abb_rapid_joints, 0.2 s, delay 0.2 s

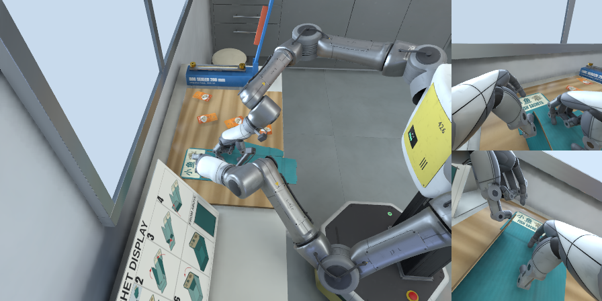R joints 76 45 -74 91 -127 60 -102, 691 -56 19, 3 20 -98, 100 -4 2, 27, tips 15 21 122, 17 81 123, 7 47 80, -11 43 72. L joints 44 21 -27 97 40 -60 49, 749 9 86, 7 -63 -77, -97 15 -21, 26, tips 15 -22 122, 17 -81 123, 7 -47 81, -11 -43 71. Torso joints 584. Base. Camera 623 670 932, 7 -64 -76, -100 -8 -3
T_ROB_R: MoveAbsJ [76.4,45.4,-73.9,91.4,-127.0,60.4,-102.3], vmax, fine, tool0;
T_ROB_R: g_MoveTo 27.1;
T_ROB_R: Set_thumb [14.8,20.9,122.3];
T_ROB_R: Set_index [16.5,81.3,123.5];
T_ROB_R: Set_middle [6.7,47.0,80.2];
T_ROB_R: Set_ring [-10.9,43.0,71.7];
T_ROB_L: MoveAbsJ [43.9,21.1,-27.0,97.0,39.6,-60.2,48.5], vmax, fine, tool0;
T_ROB_L: g_MoveTo 25.5;
T_ROB_L: Set_thumb [15.0,-22.2,122.3];
T_ROB_L: Set_index [16.5,-81.0,123.2];
T_ROB_L: Set_middle [6.6,-47.0,80.5];
T_ROB_L: Set_ring [-10.7,-43.4,71.2];
Set_torso [584.5];
Set_base [0.0,0.0,0.0];

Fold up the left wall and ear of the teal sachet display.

T_ROB_R: MoveAbsJ [75.8,45.2,-74.2,91.4,-128.3,59.9,-101.7], vmax, fine, tool0;
T_ROB_R: g_MoveTo 28.0;
T_ROB_R: Set_thumb [14.8,20.8,124.8];
T_ROB_R: Set_index [16.6,81.5,123.5];
T_ROB_R: Set_middle [6.7,47.0,79.9];
T_ROB_R: Set_ring [-11.0,43.0,71.8];
T_ROB_L: MoveAbsJ [47.9,17.2,-28.6,90.2,41.4,-67.7,54.4], vmax, fine, tool0;
T_ROB_L: g_MoveTo 26.3;
T_ROB_L: Set_thumb [15.0,-21.9,122.7];
T_ROB_L: Set_index [16.1,-81.1,123.2];
T_ROB_L: Set_middle [6.6,-47.0,80.8];
T_ROB_L: Set_ring [-10.7,-43.5,71.6];
